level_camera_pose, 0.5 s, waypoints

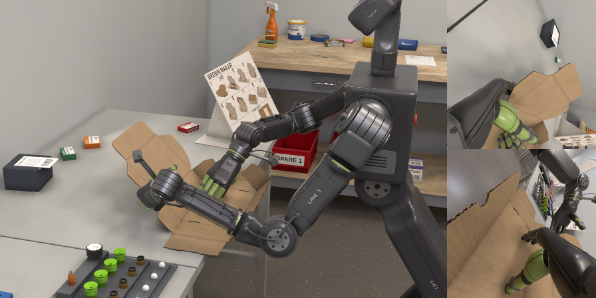R -14 839 1722, -38 92 11, -36 -4 -93, 96, tips 15 -13 123, 21 102 125, 4 106 126, -13 107 122, -28 104 102. L -168 734 1628, 22 9 97, 70 -70 -9, 96, tips 15 12 123, 21 -106 124, 4 -106 125, -12 -107 122, -28 -105 102. Base. Camera 1704, 0 36 93, 100 -1 0
R497710681462592511464496407096t500500500i500500500m500500500r500500500l500500500 L458683657522509597570430491096t500500500i500500500m500500500r500500500l500500500 B500500500

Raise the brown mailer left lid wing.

R497714681464592511464497407087t508513503i503489502 L468680653536498593582453468096t500499500r500501500l501501500
